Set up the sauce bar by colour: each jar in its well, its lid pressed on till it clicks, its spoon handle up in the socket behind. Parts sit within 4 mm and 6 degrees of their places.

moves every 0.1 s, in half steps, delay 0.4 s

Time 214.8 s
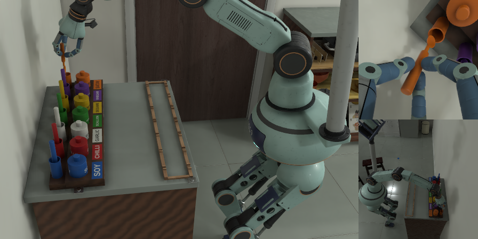C535 R404654567460591508528521406011t500486645i512506645m490507645e515588546

R500538500498500500500
R500530500
R502522500498500500500
R500516500
R500510500
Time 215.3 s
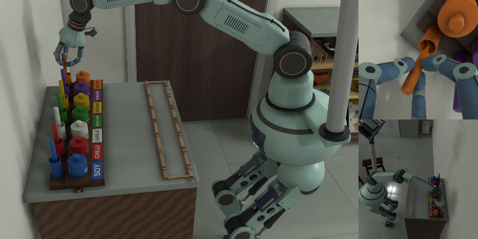C535 R404665567461592507529519406011t500486645i512506645m490507645e513593546

R500506500
hold
hold
Rt499508497i498500500m506491496
Rt499508496i497499499m507491495
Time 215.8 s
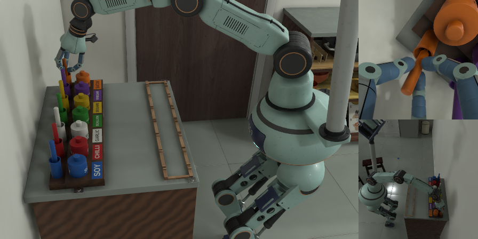C535 R404668567461592506529518406010t500486645i512506645m490507645e512594546

Rt500504498i499500500m503495498
Rt500499500i501500500m500500499
Rm499500500
Rm500500499
Rt500499500i502501500m499500500
Rt500497500i504502500m497502500
Rt500495499m496502500
Rt500496500i503502500m496502500
Ri503502501m496502501
Rt500498501i503502501m497501501
Rm497501501
Ri502502501m498500501
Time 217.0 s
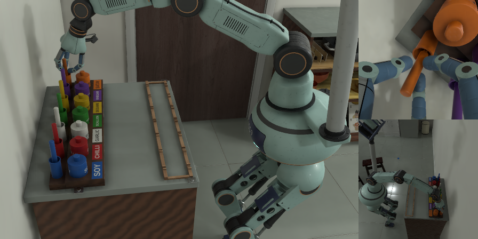C535 R404668567461592506529518406020t500481645i516508645m485510645e512594546

hold
Rm499500501
hold
hold
R500484500
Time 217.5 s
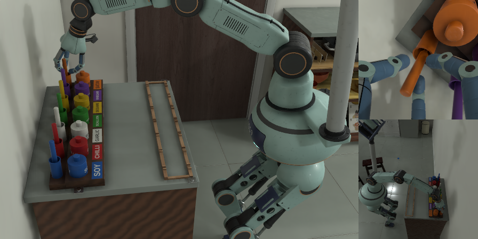C535 R404668567461592506529518406027t500479646i519511646m482511646e512594546

R502462500
R508436504500496500500
R516418508500492500500
R532412516500484502500
R548422524502476502500
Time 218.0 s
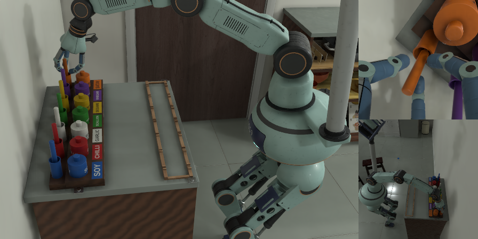C535 R405664567461592506529518406027t500479646i519511647m481511647e513592546

R562446531502472500500
R570474535500468500500
R568502535500468500500
R560516531502472500500
R538520520500482500500
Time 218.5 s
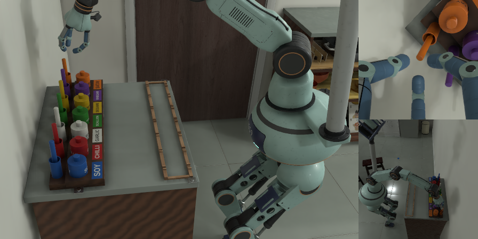C535 R415644572459591500544520412027t500479646i519511647m481511647e523576548

R516514508500492500500
R504510502
hold
hold
hold
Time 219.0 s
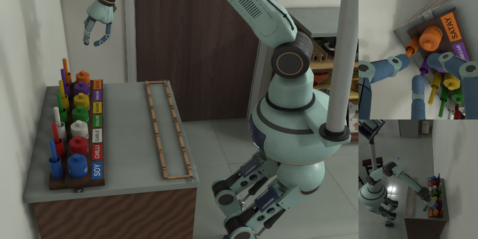C535 R428647578459591492561521423027t500479646i519511647m481511647e531568552

hold
hold
hold
hold
hold
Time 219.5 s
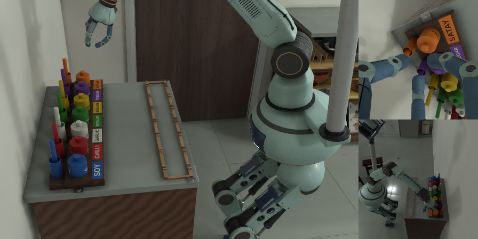C535 R428647578460591492561521424027t500479646i519511647m481511647e531568552

hold
hold
hold
hold
hold
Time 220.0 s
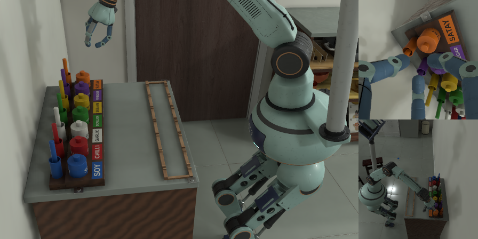C535 R428647578460591492561521424027t500479646i519511647m481511647e531568552

done
